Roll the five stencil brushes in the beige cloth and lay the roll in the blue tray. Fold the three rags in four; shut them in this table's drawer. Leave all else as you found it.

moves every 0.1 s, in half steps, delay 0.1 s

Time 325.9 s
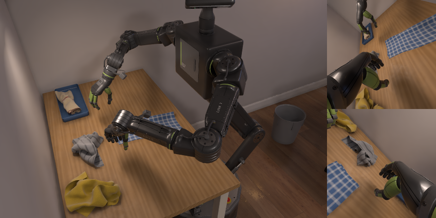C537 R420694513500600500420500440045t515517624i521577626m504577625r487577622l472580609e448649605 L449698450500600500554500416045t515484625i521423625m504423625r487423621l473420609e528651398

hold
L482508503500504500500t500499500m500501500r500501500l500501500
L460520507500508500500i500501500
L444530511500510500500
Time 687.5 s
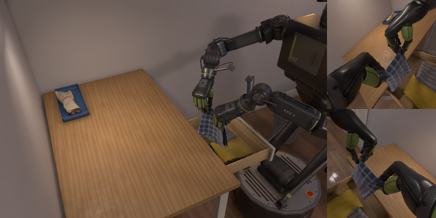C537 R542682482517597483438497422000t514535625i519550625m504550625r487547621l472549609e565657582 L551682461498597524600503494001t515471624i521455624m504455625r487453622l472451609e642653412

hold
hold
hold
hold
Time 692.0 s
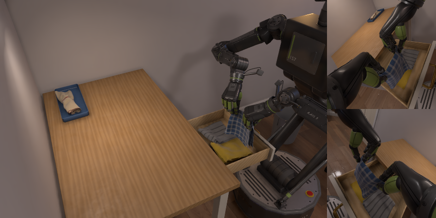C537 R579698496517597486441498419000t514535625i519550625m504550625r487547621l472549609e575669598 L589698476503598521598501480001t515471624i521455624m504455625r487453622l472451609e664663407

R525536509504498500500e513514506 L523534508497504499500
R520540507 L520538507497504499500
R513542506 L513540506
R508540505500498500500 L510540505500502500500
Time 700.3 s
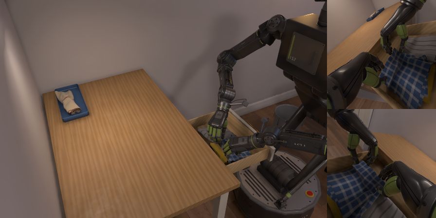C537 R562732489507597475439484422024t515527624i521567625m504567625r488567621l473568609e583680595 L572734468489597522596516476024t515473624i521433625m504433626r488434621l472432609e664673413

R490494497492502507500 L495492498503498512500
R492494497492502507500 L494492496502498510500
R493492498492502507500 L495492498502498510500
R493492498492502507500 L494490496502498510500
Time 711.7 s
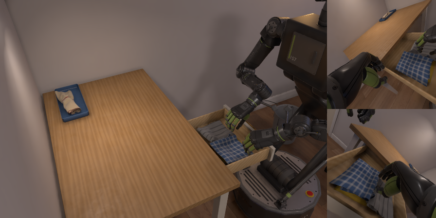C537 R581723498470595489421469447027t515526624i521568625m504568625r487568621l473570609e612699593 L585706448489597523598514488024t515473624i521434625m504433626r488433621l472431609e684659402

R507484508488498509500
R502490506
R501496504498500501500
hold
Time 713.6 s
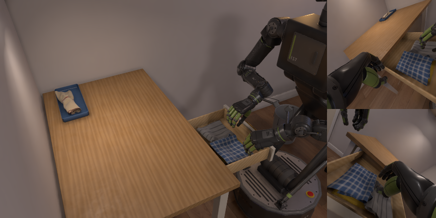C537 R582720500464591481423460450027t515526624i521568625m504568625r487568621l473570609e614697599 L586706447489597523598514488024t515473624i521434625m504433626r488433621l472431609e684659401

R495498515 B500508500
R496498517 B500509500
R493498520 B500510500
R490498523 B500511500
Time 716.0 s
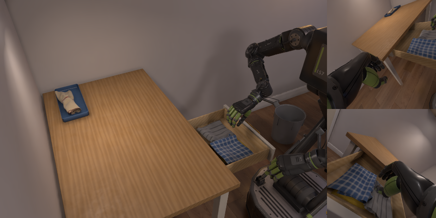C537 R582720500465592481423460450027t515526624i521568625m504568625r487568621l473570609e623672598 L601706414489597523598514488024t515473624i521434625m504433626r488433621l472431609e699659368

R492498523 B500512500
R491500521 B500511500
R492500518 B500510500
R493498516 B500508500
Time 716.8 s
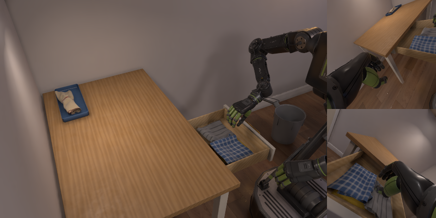C537 R582720500465592481423460450027t515526624i521568625m504568625r487568621l473570609e626664595 L604706407489597523598514488024t515473624i521434625m504433626r488433621l472431609e702659361

B500502500
hold
hold
R503498503
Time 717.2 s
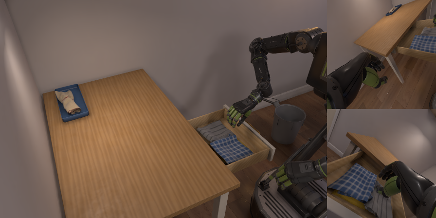C537 R582720500465592481423460450027t515526624i521568625m504568625r487568621l473570609e626663595 L604706406489597523598514488024t515473624i521434625m504433626r488433621l472431609e703659360

R514496509495500504500
R528496517491502510500
R540496525490502513500
R548496530489502515500
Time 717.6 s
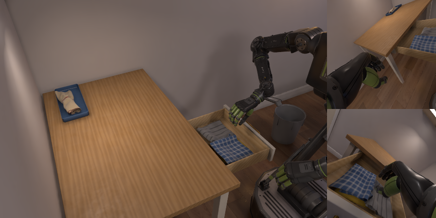C537 R586720503460589478424454453027t515526624i521568625m504568625r487568621l473570609e629662597 L604706406489597523598514488024t515473624i521434625m504433626r488433621l472431609e703659360

R554498533489500515500
R553498531488500513500
R550500530491500510500
R548504529493500509500
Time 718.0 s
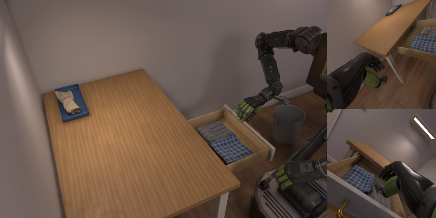C537 R596719509451582471429443458027t515526624i521568625m504568625r487568621l473570609e635657601 L605706406489597523598514488024t515473624i521434625m504433626r488433621l472431609e703659360

R547508527495500510500
R547512527495500508500
R544514526496500506500
R542516524498500505500
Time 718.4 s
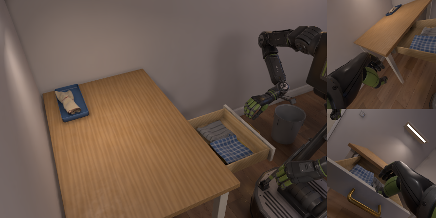C537 R606721515446578468433437460027t515526624i521568625m504568625r487568621l473570609e639656603 L605706406489597523598514488024t515473624i521434625m504433626r488433621l472431609e703659360

R538522521
R535528518
R528536517501500497500
R522544513
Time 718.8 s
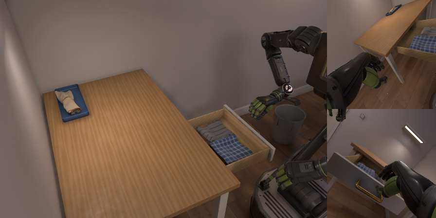C537 R615727520445577467434436461027t515526624i521568625m504568625r487568621l473570609e645658604 L605706406489597523598514488024t515473624i521434625m504433626r488433621l472431609e703659360

R506546504503500497500
R492542497502500495500
R490526495
hold
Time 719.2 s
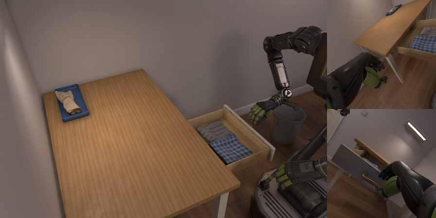C537 R615735520447578468433438460027t515526624i521568625m504568625r487568621l473570609e647662602 L605706406489597523598514488024t515473624i521434625m504433626r488433621l472431609e703659360

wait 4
R502498499
hold
hold
hold
R494506496
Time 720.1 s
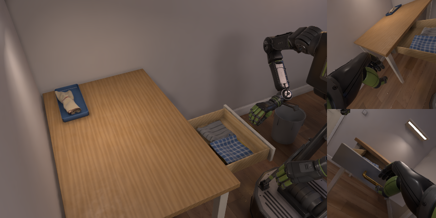C537 R615735520447579468432438460027t515526624i521568625m504568625r487568621l473570609e647662602 L605706406489597523598514488024t515473624i521434625m504433626r488433621l472431609e703659360

R489514494
R486518491
R486520491502500499500
R488518492
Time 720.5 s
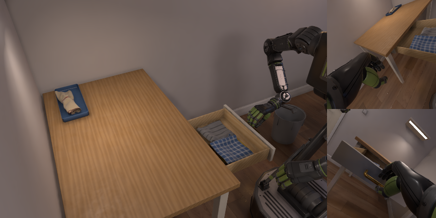C537 R613739518447579468432438460027t515526624i521568625m504568625r487568621l473570609e648665601 L605706406489597523598514488024t515473624i521434625m504433626r488433621l472431609e703659360

R491514493
hold
hold
hold
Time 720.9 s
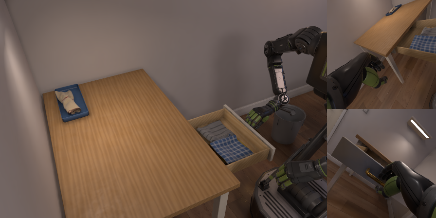C537 R611741517447579468432439459027t515526624i521568625m504568625r487568621l473570609e648667599 L605706406489597523598514488024t515473624i521434625m504433626r488433621l472431609e703659360

Rt500504500i500495500m500495500r500495500l499495500
hold
Rt500504500i500495500m500495500l500495500
Rt500504500i500495500m500495500r500495500l500495500
Ri500495500m500495500r500495500l500495500
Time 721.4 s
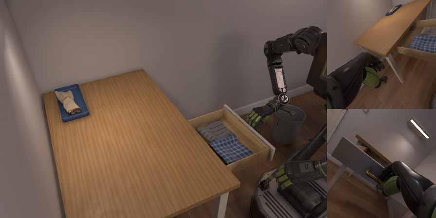C537 R611741517447579468432439459016t515530624i521562625m504562625r487563621l472564609e648667599 L605706406489597523598514488024t515473624i521434625m504433626r488433621l472431609e703659360

Rt500503500i500495500m500495500r500495500l500495500
Rt500503500i500494500m500495500r500495500l500495500
Rt500504500i500496500m500495500r500495500l500495500
Rt500499500i500500499m500497499r500495500l500495500
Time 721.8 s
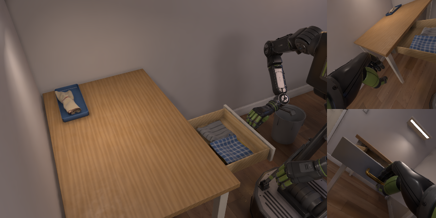C537 R611741517447579468432439459010t515533624i521558626m504557626r487557622l472559609e648667599 L605706406489597523598514488024t515473624i521434625m504433626r488433621l472431609e703659360

R500500500t501511496i499493497m500497498r500495500l500495500
Rt502524490i499486494m500494496l500497500
Rt504533485i499481493m501492496r501495498
Rt503531486m501492496r501493497
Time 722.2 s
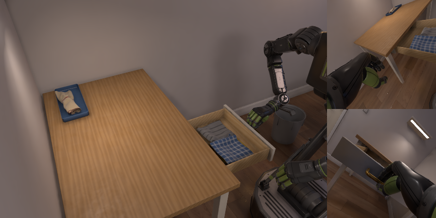C537 R611741517447579469432439459006t516535624i522557625m504556625r487554622l472553609e648667599 L605706406489597523598514488024t515473624i521434625m504433626r488433621l472431609e703659360

Ri498482492m501491496l500499500
Ri496482492r501494497
hold
hold
hold
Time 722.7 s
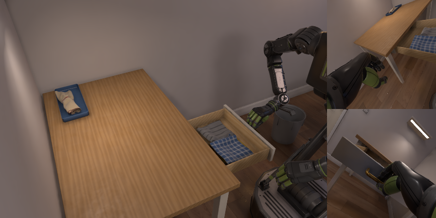C537 R611741517447579468432439459006t516535624i522556626m505556625r487554622l472552609e648667599 L605706406489597523598514488024t515473624i521434625m504433626r488433621l472431609e703659360

R497500499
R492500497
R487498494
R484498491
R481498490
R479498491
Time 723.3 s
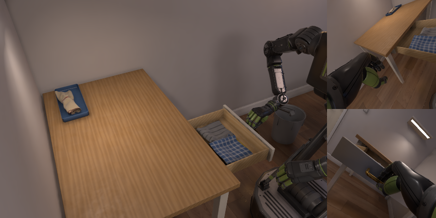C537 R610741517448579468432439459006t516535624i521556626m505555625r487554622l472552609e647668599 L605706406489597523598514488024t515473624i521434625m504433626r488433621l472431609e703659360

R479498491
R477498490
R473498487
R471498486
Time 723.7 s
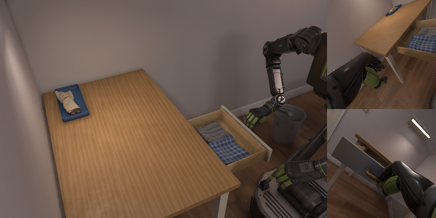C537 R606741515448579468432439459006t516535624i521556626m505555625r487554622l472552609e646668598 L605706406489597523598514488024t515473624i521434625m504433626r488433621l472431609e703659360

R469498486
R466498485
R463498482
R460498481
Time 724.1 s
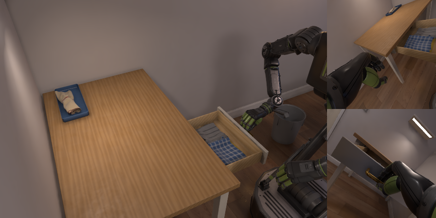C537 R600741512448579468432439459006t516535624i521556626m505555625r487554622l472552609e644671597 L605706406489597523598514488024t515473624i521434625m504433626r488433621l472431609e703659360

R459498482
R456498481
R453498480
R451498478
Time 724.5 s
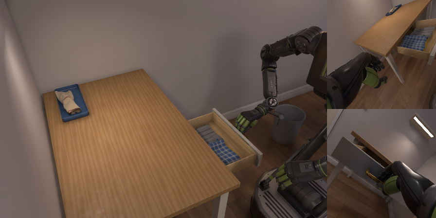C537 R593741509448579468432439459006t516535624i521556626m505555625r487554622l472552609e643672595 L605706406489597523598514488024t515473624i521434625m504433626r488433621l472431609e703659360

R451498478501502502500
R451498478
R449498479
R449498479
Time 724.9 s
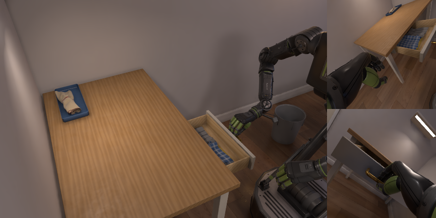C537 R583741504447579469433439459006t516535624i521556626m505555625r487554622l472552609e640676591 L605706406489597523598514488024t515473624i521434625m504433626r488433621l472431609e703659360

R449498479
R451498478
R452498480
R454496481
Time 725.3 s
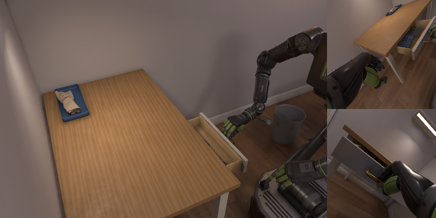C537 R573741499447579469433439459006t516535624i521556626m505555625r487554622l472552609e636680586 L605706406489597523598514488024t515473624i521434625m504433626r488433621l472431609e703659360

R454496481
R457498483
R459498484
R463496487
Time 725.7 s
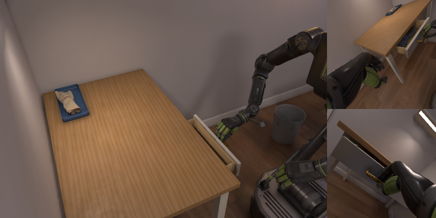C537 R564741495447579469433439459006t516535624i521556626m505555625r487554622l472552609e633683582 L605706406489597523598514488024t515473624i521434625m504433626r488433621l472431609e703659360

R464496486
R467498487
R470496490
R473496491
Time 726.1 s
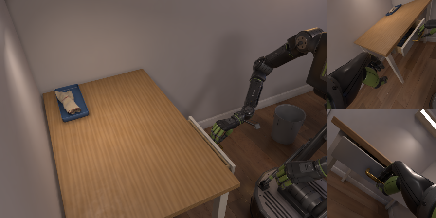C537 R558741493447579469433439459006t516535624i521556626m505555625r487554622l472552609e631684579 L605706406489597523598514488024t515473624i521434625m504433626r488433621l472431609e703659360

R476496492
R476496492
R478496494
R481496495
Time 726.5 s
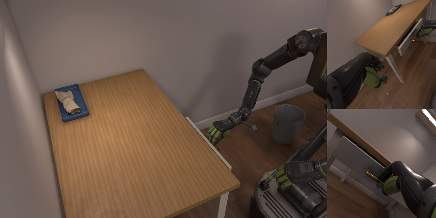C537 R554741490447579469433439458006t516535624i521556626m505555625r487554622l472552609e629685577 L605706406489597523598514488024t515473624i521434625m504433626r488433621l472431609e703659360

R483496496
R483496496
R486496497
hold
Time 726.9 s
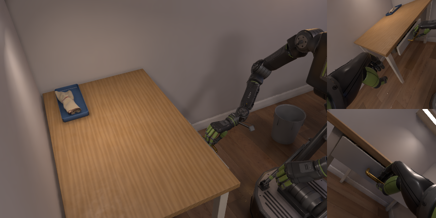C537 R551741489447579468433439459006t516535624i521556626m505555625r487554622l472552609e627686574 L605706406489597523598514488024t515473624i521434625m504433626r488433621l472431609e703659360

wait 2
R494496502
R492496501
R489496500
R489496498
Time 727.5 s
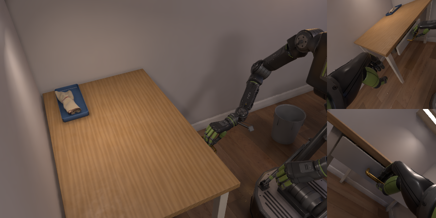C537 R550741489448579468433439458006t516535624i521556626m505555625r487554622l472552609e627686574 L605706406489597523598514488024t515473624i521434625m504433626r488433621l472431609e703659360

R489496498
R489496498
R489496498
R489496500
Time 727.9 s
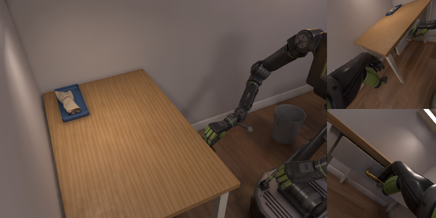C537 R549741488447579468433439458006t516535624i521556626m505555625r487554622l472552609e626687573 L604706406489597523598514488024t515473624i521434625m504433626r488433621l472431609e703659360

R489496500
R489496500
R489496500
R489496500
